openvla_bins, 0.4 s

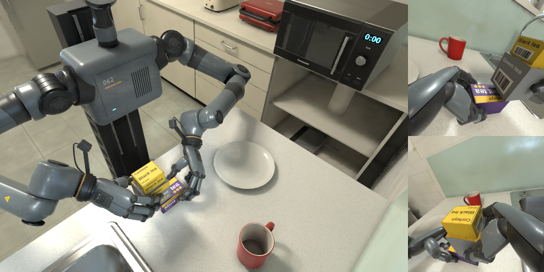R -142 142 657, 56 5 83, 69 52 -50, 56, tips 17 8 124, 27 81 125, 6 81 124, -16 81 121. L -83 158 755, -59 81 2, -69 -52 50, 45, tips 17 -16 124, 26 -77 125, 6 -77 125, -13 -40 60. Camera 682, 1 -69 -72

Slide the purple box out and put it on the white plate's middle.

128 128 128 128 128 128 111 128 128 128 128 128 128 128 128 128 128 128 128 171 100 141 128 128 128 80 128 128 128 128 128 128 128 128 128 128 127 127
